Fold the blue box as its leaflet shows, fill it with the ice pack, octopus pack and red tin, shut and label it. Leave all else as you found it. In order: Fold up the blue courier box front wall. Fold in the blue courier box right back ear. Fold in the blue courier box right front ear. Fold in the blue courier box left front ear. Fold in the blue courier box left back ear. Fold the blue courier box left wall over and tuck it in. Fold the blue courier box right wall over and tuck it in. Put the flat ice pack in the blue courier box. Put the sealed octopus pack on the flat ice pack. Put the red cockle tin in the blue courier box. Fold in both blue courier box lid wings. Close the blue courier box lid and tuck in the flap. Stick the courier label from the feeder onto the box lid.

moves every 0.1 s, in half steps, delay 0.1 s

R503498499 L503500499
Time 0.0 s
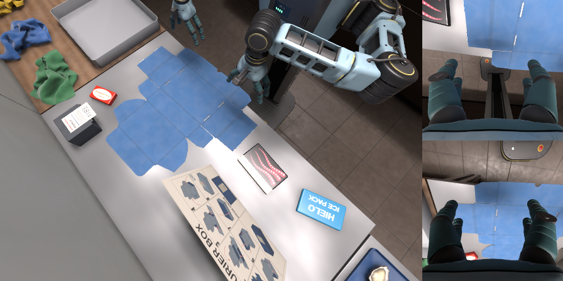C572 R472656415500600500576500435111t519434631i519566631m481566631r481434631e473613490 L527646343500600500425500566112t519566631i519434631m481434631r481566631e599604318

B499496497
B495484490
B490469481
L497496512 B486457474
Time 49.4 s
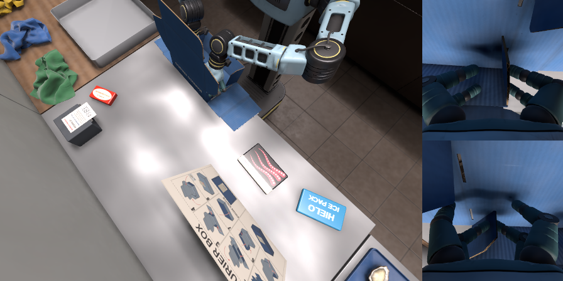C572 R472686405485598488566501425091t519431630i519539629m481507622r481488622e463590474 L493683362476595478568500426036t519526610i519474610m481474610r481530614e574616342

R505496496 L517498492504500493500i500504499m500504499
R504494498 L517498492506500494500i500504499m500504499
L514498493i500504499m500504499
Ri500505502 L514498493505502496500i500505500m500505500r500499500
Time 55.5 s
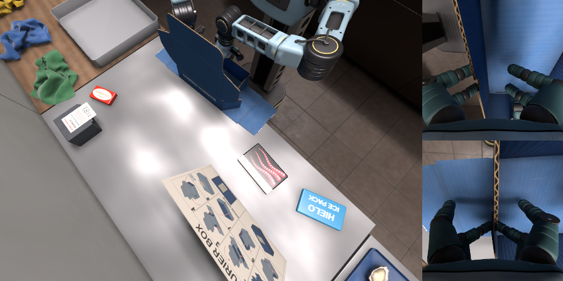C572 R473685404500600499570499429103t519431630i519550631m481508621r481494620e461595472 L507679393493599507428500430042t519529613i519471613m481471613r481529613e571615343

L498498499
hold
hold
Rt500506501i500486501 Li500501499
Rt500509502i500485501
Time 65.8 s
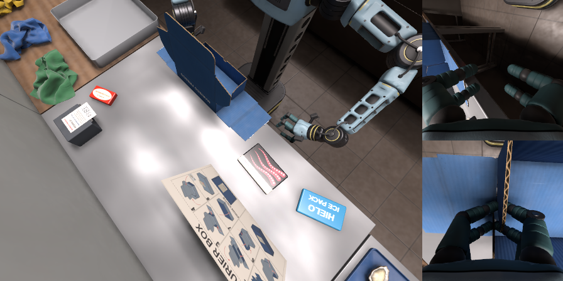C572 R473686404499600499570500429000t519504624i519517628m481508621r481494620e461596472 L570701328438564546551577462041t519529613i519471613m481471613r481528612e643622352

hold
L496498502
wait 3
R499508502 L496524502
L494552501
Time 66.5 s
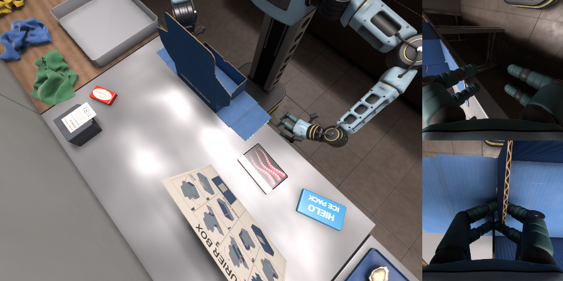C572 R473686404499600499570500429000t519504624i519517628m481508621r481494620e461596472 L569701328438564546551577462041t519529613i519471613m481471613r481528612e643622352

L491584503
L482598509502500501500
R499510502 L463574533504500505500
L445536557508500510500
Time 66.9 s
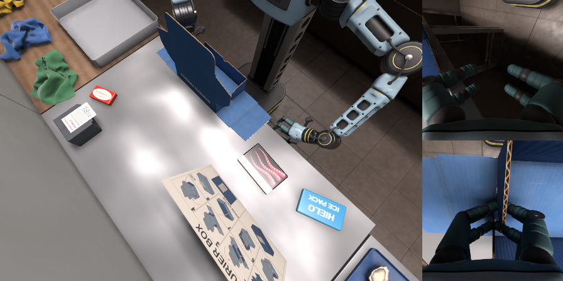C572 R473686404499600499570500429000t519504624i519517628m481508621r481494620e461596472 L568714329438563547551578462041t519529613i519471613m481471613r481528612e635627347

L436496570508500513500
L440468568507502512500
L460432545504504508500
L480400523504508505500
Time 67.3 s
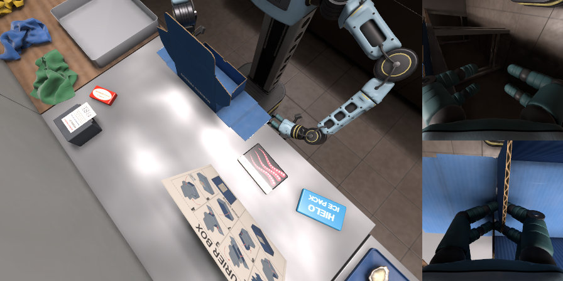C572 R473686404499600499570500429000t519504624i519517628m481508621r481494620e461596472 L558714339435557549546582465041t519529613i519471613m481471613r481528612e635627347

L490384515503516502500
L485380519502524501500
L471386529500528500500
L454392532500530500500
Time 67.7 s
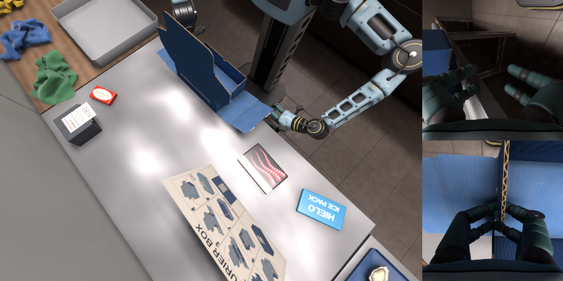C572 R473686404499600499570500429000t519504624i519517628m481508621r481494620e461596472 L556696342438556555542583463041t519529613i519471613m481471613r481528612e641623350

L432408527500526500500
L413422514500522500500e448496463
L406438504498512499500m500500499e437494461
L407444498497504498500
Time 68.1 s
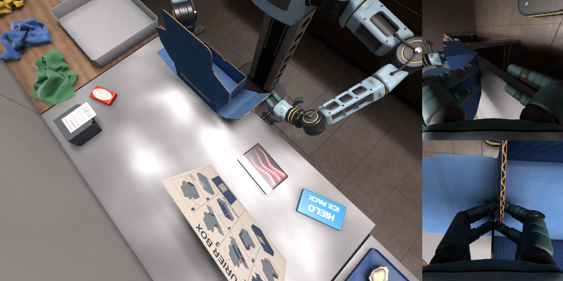C572 R473686404499600499570500429000t519504624i519517628m481508621r481494620e461596472 L546682346447556563536583457041t519529613i519471613m481471613r481528612e635622346

L416444497495498497500
L422442498492496494500
L425444508491494492500
L428450522489496491500m500499500
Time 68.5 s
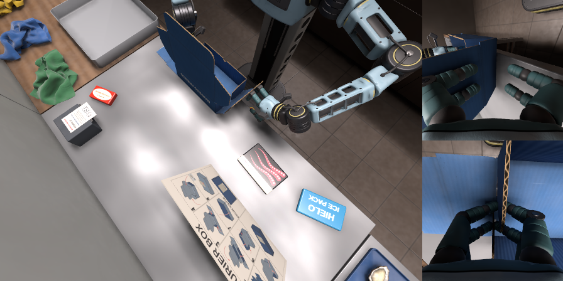C572 R473686404499600499570500429000t519504624i519517628m481508621r481494620e461595472 L532673345448559562538581455041t519529613i519471613m481472612r481528612e627620342

L432462544489496491500
L436474560488498489500
L439492570483498486500m500499501
L443508568478500483500e447474486
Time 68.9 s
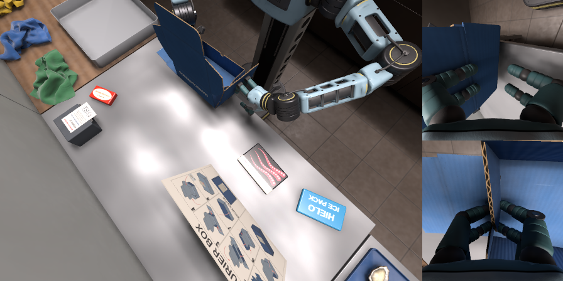C572 R473686404499600499570500428000t519503625i519517628m481507620r481493620e461595472 L522667351450565557543576451041t519529613i519471613m481472612r481528612e621618340

R502506501 L455522557472500477500e442474485
R502502501503502499500 L468530541469500474500e443470488
R502502501503504499500 L477534530467500471500m500497502
R500502500 L482534524465500469500
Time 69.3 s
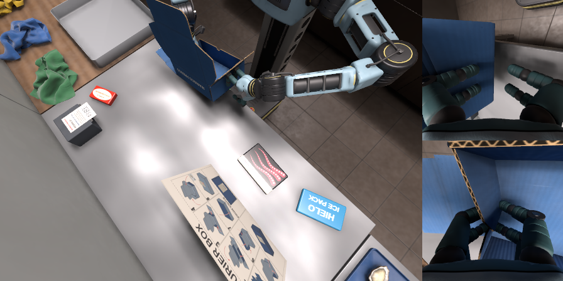C572 R473685405500600500570500428000t519502625i519516628m481505619r481491622e461595472 L516670357457576548550565443038t519529613i519474611m481474611r481528612e614614338

R501502498500504500500 L485532519463500468500i500495503m500494503
L489530517463500468500i500494504m500493504
L493532514463502466500i500493504m500492504
L495536511463502466500i500493504
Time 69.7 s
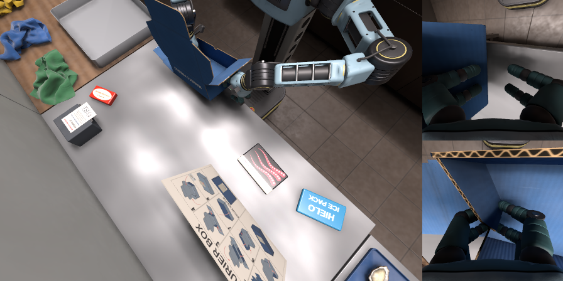C572 R472685405500600501569500428000t518500626i519515627m481505619r481490623e461595473 L515674358468588535558547434039t519529613i519473612m481473612r481528612e606610337

L497542508461502464500m500494503
L501546506458502465500i500497501
L506544502460502466500m500498500
L507540500462502467500i500500499
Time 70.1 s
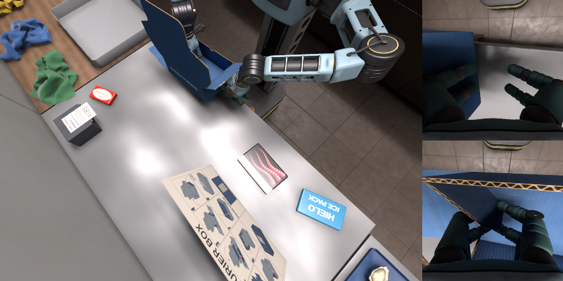C572 R473684406500600501570501428000t517498626i519514627m481505620r481494621e461595473 L516679357481596521564528429044t519529613i519468615m481468616r481528612e599608338

R501506491 L504530501m500500499
L501520506i500500498m500500498
L499510512483504486500i500499498
Lm500499498
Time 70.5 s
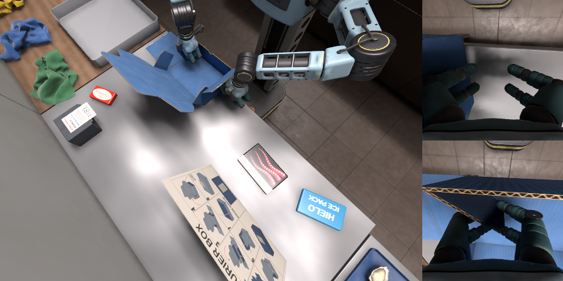C572 R472685406500600502570501429000t516498626i519514628m481505620r481494621e461595473 L518683355490599512566516427041t519529613i519472614m481471614r481528612e596607338

L497506515
hold
L497506512490504493500m500497499
L504502501496504499500i500496499m500496499
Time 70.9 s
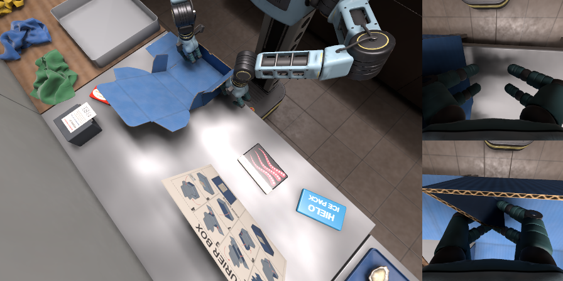C572 R472685406500600502570501429000t516498626i519514628m481505620r481494621e461595472 L518683355491599511566514427040t519529613i519473613m481473613r481528612e595606338

L516498487506504506500
L527494470513504513500i500495500
L537490455518502519500i500496500m500496500
L552490436527502525500
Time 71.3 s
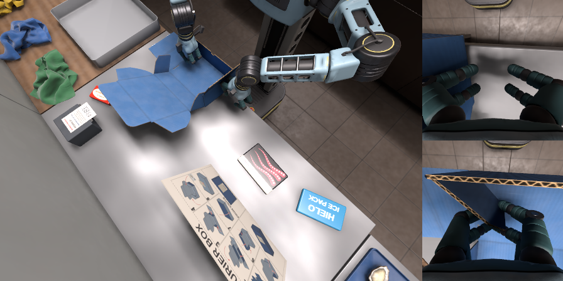C572 R472685405500600500569500428000t517502625i519517629m481505620r481494621e461595472 L520682351484597518564524427041t519529613i519472613m481472612r481528612e603609337

Ri500481492 L567490422532502531500m500498500
L578478405529506529500i500496500m500499500
L582458396518512524500
L571430405502524516500
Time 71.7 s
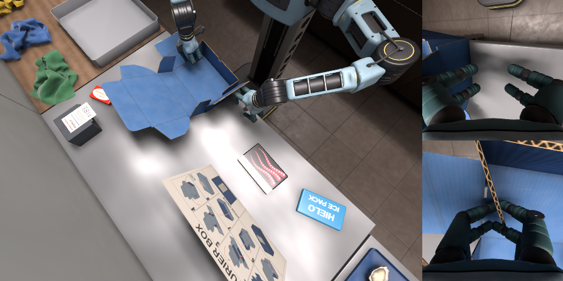C572 R473685404500600500568500427000t518504624i519517629m481505620r481494621e461595472 L531679337471590533557544431041t519529613i519472613m481472612r481528612e620615340

Ri500480491 L550406425487534508500
Rt500515489 L518386462474546502500i500497501e490464501
L492376494465556498500i500499501
L469378520462562496500
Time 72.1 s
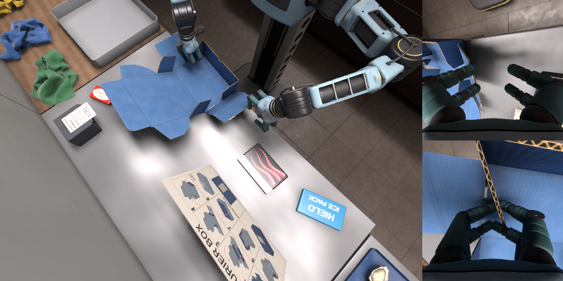C572 R473685404500600500568500427000t518504624i519517629m481505620r481494621e461595472 L536663328474592531538539416042t519529613i519471613m481472612r481528612e622611341

L453392541460566495500
L434428562466570494500i500501500
L418466583468570493500
L404490597471572493500
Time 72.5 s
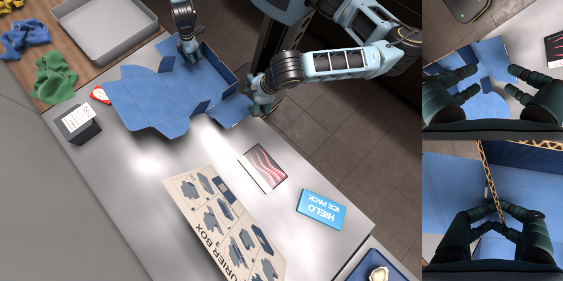C572 R473685404500600500568500427000t518504624i519517629m481505620r481494621e461595472 L528650336486597519505520402042t519529613i519471614m481472612r481528612e610603339

L398500605474572492500
L397498607474572492500e366460516
L397500607476572493500
L400510606477570494500
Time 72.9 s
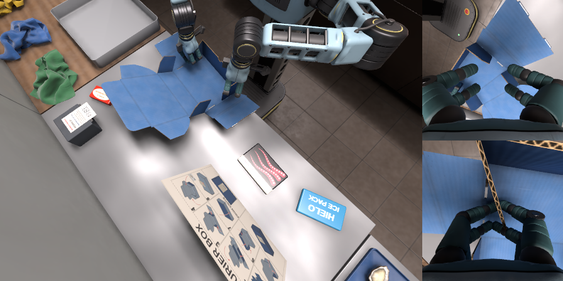C572 R473685404500600500568500427000t518504624i519517629m481505620r481494621e461595472 L512649352496600508467506406041t519529613i519471614m481472612r481528612e590597341

L403526606482568495500
L408552602488562497500
L418570594493556500500
L434570576499546502500
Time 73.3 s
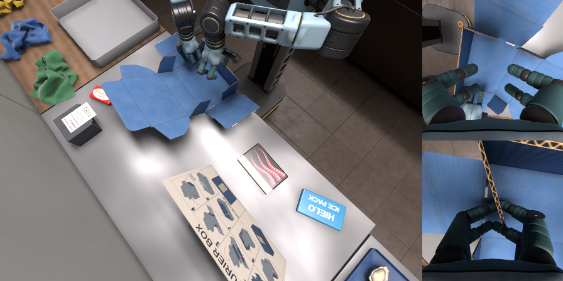C572 R472685404500600500568500427000t518504624i519517629m481505620r481494621e461595472 L497656367501600500436500423041t519529613i519471614m481472612r481528612e570597348

L453560560501534503500
L473538537501522503500
hold
hold
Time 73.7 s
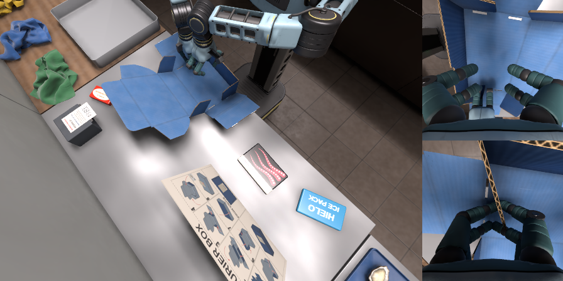C572 R472685405500600500568500427000t518504624i519517629m481505620r481494621e461595472 L490663375500600500425500434041t519529613i519471614m481472612r481528612e563600351

hold
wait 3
L503500499
hold
L506500499
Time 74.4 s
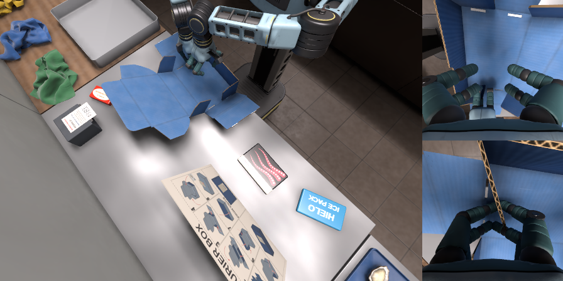C572 R472685404500600500568500427000t518504624i519517629m481505620r481494621e461595472 L490664375500600500424500434041t519529613i519471614m481472612r481528612e563601351

hold
hold
L502498501
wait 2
L516508484500506500500t500511511i500487514m500486515r500514515
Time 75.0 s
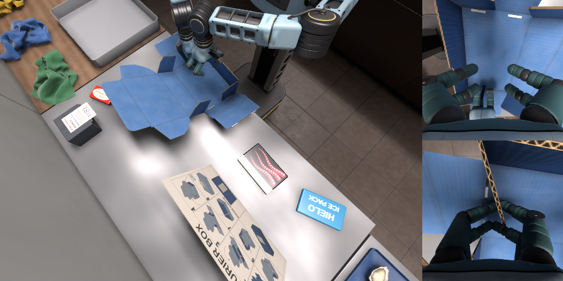C572 R472685404500600500568500427000t518504624i519517629m481505620r481494621e461595472 L490664375500600500424500434041t519529613i519471614m481472612r481528612e563601351

L528520466500512500500t500517518i500486517m500485518r500515518
L537542455500518500500
L537564455500518500500i500491508m500491508r500509508
L526586472500514500500i500495503e513530484
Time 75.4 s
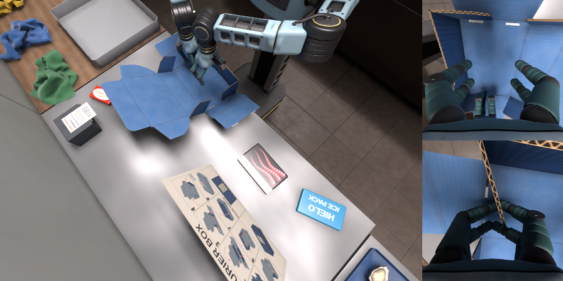C572 R472685404500600500568500427000t518504624i519518629m481505620r481494621e461595472 L495669369500600500420500440072t519546630i519457630m481457630r481543630e568603347

L511596488e494538494
L502592501
L499578504
L501562503
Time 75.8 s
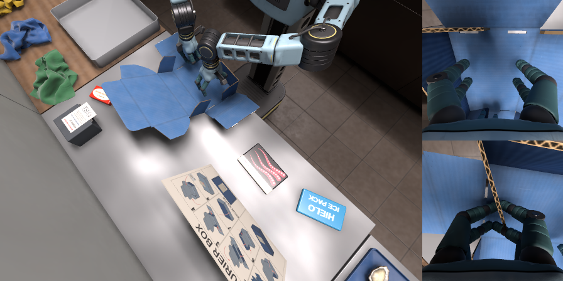C572 R472685404500600500568500427000t518504624i519517629m481505620r481494621e461595472 L496683368500600500418500443076t519546631i519454631m481454631r481546631e567609346

L502550501
L503532499
hold
L509508501500498500500
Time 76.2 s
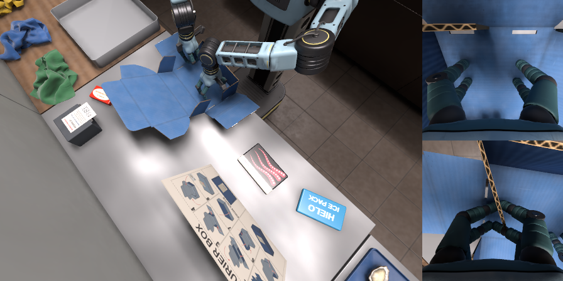C572 R473685405500600500568500427000t518504624i519518629m481505620r481494621e461595472 L496689368500600500418500443076t519546631i519454631m481453631r481546631e566611346

L514508500500496500500m500501500
L524508497500492500500r500499500
L535508495500490500500
L541508493500488500500r500498500
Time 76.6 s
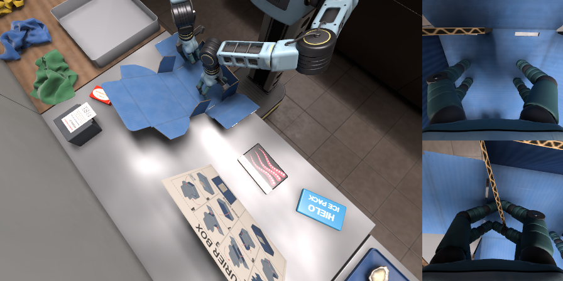C572 R472685405500600500568500427000t518504624i519518629m481505620r481494621e461595472 L498689368500600500420500441074t518547631i519456631m481455631r481547631e568611345

L543508493500488500500i500497500m500499500
L542508492500488500500i500496500
L536508493500490500500t500498500i500495500
L531508494500492500500i500495501m500498501
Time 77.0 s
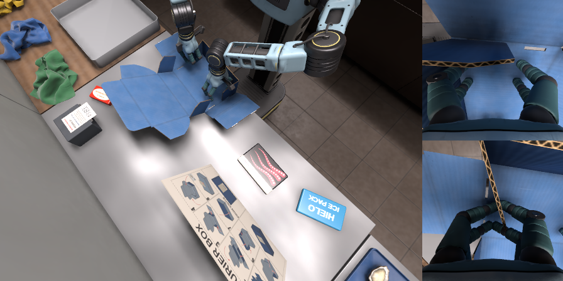C572 R472685405500600500568500427000t518504624i519518629m481505620r481494621e461595472 L503689366500600500423500436075t518547631i519456631m481455631r481546631e573610343

L522508496500494500500i500495501
hold
hold
hold
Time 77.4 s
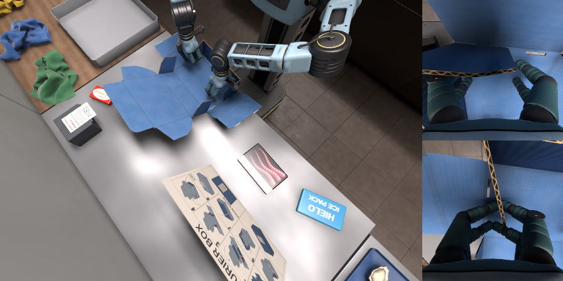C572 R472685405500600500568500427000t518504624i519518629m481505620r481494621e461595472 L505689366500600501425501434076t518546631i519453631m481453632r481546631e574610342

R501500503t500511492i500484494m500495498r500507496 L506510499t500499501
R499498504t500504497i500495498m500499499r500502498 L504512498500500500500
R496492507502508501500t500499501i500501502m500502500r500498500 L501512498501500498500i500498500r500498501
R490486508502514501500t500498502i500502502m500504500r500496500 L501514498t501499501r500499501
R482476509500520500500 L501514498m500501499r500501500
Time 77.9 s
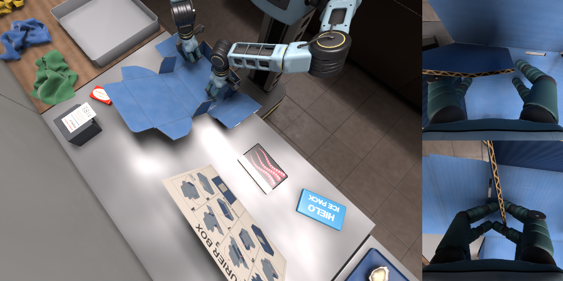C572 R472684406500600500566500425001t518503625i519520630m481507620r481492622e461595473 L505689366500600500425500434077t518546631i519453632m481453632r481545631e574610342

R472468506500520500500 L501514498r500501500
R457456488t500485505i500508501m500507496r500494496 Lm500500499r500499500
R443448469500508500500t500475506i500513501m500512494r500489493 Lt500496500i500507500m500506500r500493500
R438454456t500472505i500514501m500516493r500484492 Lt500495500i500510500m500508501r500491500
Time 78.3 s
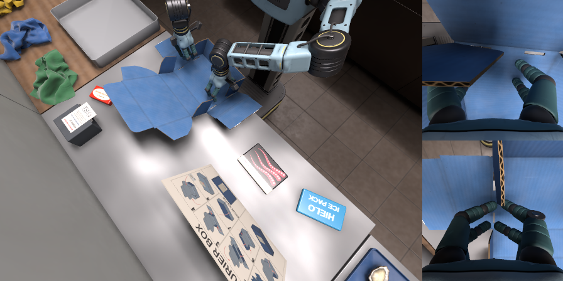C572 R466678405500600500559500419018t518491630i519525631m481513617r481486619e461593475 L505689366500600499425500434077t519545631i519452631m481454631r481545631e574610342

R435466454t500477499i500511495m500517497r500483496 Lt500496500i500509500m500507501r500493500
R441480458t500485492i500506490m500512499r500489498 Lt500498500i500507500m500505501r500496500
R450488464t500492488i500500486m500506500r500494499 Lt500499500i500504500m500503500r500498500
R466496475t500500486i500497488m500502499 Lt500500501i500502500m500502500r500499500
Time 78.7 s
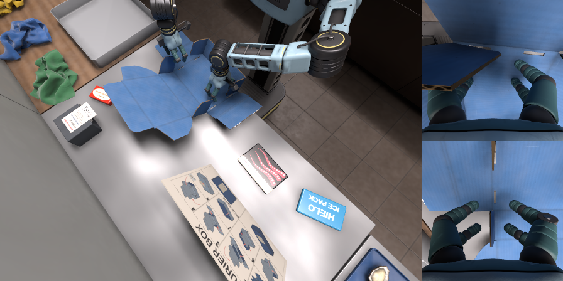C572 R456674398501600500559500419050t518468625i519535624m481528614r481471614e462595471 L505689366500600500425500434071t519544631i519456631m481455631r481543631e574610342

R480498487i500494489r500500499 Lt500501500i500501500r500500501
Rt501504492 Li500500501m500501500
Li500499500r500501500
Rr500500499 Lm500499500
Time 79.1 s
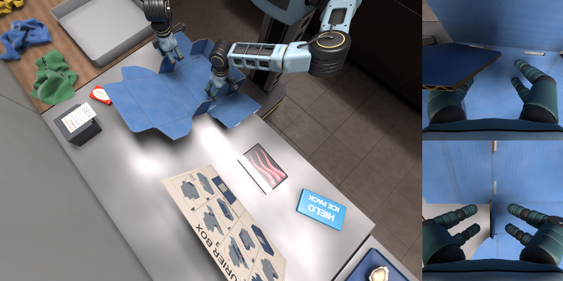C572 R454673397500600500559500419041t519472613i519529613m481529613r481471614e462596469 L505689366500600500425500434071t519544631i519457631m481456631r481544631e574610342

hold
Rm500496503r500504503
hold
Rm500496503r500504503
Rm500495503r500505503
Rm500495503r500505503 Li500498500
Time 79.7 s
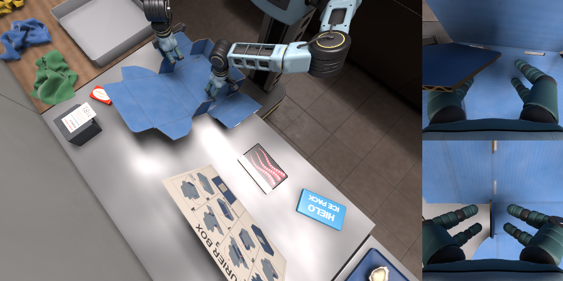C572 R454673397500600500559500419040t519472613i519529613m481525616r481475616e462596469 L505689366500600500425500434071t519544631i519457631m481456631r481543631e574610342

Rm500495503r500505503
Rm500495503r500505503
Rm500495502r500505502
Rm500495502r500505502 Lr500502500
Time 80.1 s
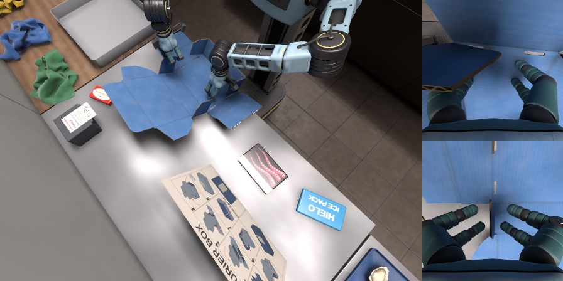C572 R454673397500600500559500419040t519472613i519529613m481520620r481480620e462596469 L505689366500600500425500434071t519544631i519456631m481456631r481543631e574610342

Rm500494501r500506501
Rm500493500r500507500 Lt500501500
Rm500492499r500508499
Rm500492499r500508499
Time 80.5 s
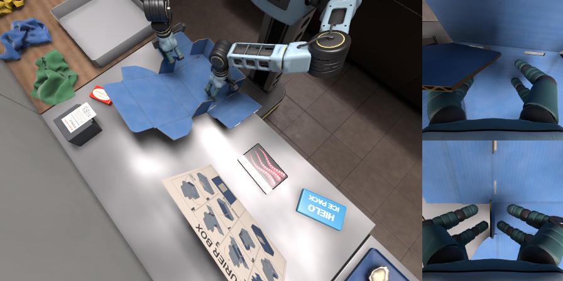C572 R454673397500600500559500419040t519472613i519529613m481513621r481487621e462596469 L505689366500600500425500434071t519544631i519457631m481456631r481543631e574610342

Rm500492498r500508498
Rm500492498r500508498
Rm500492497r500509497
Rm500491497
R504500501
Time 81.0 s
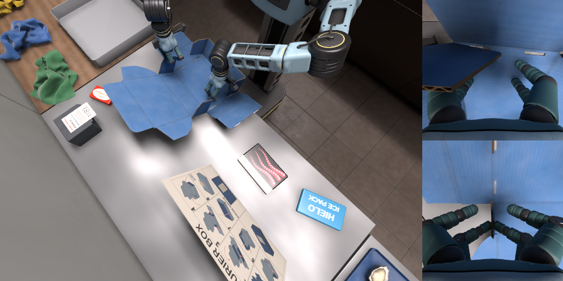C572 R454673397500600500559500419040t519472613i519529613m481507621r481493621e462596469 L505689366500600500425500434071t519544631i519457631m481456631r481544630e574610342

R521500509
R537502520
R551508532
R557516538
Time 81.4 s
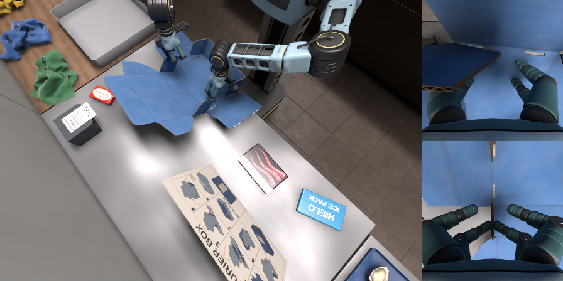C572 R458673399500600499559500419040t519472613i519529613m481507621r481492621e462594472 L505689366500600500425500434071t519544630i519457631m481456631r481544630e574610342

R555526539
R550534536
R540542529503500495500
R532544524506500494500
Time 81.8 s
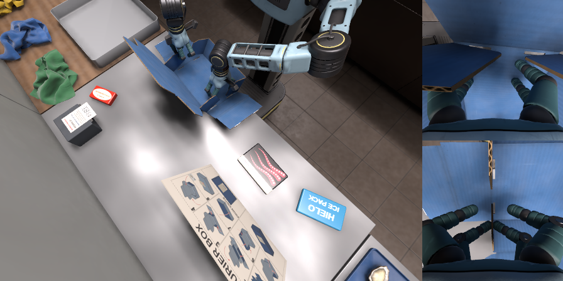C572 R466678405500600500559500419040t519472613i519529613m481507621r481492621e461594475 L505689366500600500425500434071t519544630i519457631m481456631r481544630e574610342

R522542517508500491500
R515538510507500490500
R507534504507500490500
R502532501507500490500
